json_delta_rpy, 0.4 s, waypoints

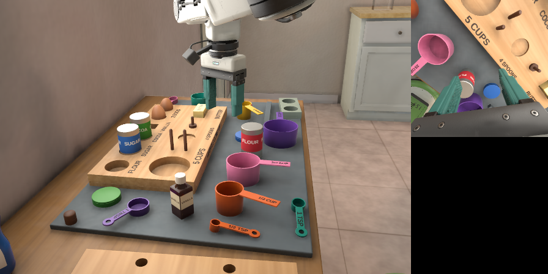R 637 10 145, 1 0 -100, 86 -50 1, 68. Base. Camera 502 810 436, 20 -89 -41, -98 -20 -4

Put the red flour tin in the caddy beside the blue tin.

{"arm": {"position": {"x": -66.8, "y": -15.0, "z": -25.9}, "rotation": {"roll": 0.0, "pitch": 0.3, "yaw": 0.0}}}
